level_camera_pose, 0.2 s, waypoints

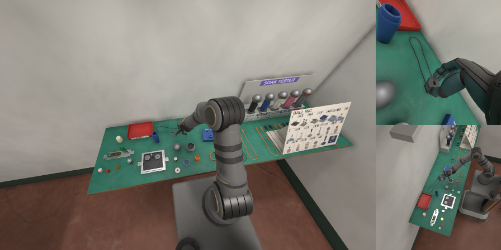R -42 682 504, 6 100 4, -38 -1 93, 27, tips 13 18 105, 21 58 106, 5 58 105. Base. Camera 1556, 0 78 63, 100 0 0
R489671376506600504462499593027t500500500i500500500m500500500 B500500500

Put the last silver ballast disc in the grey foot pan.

R490671376506600503462499593012t500505499i500498500m500497499 B468549501
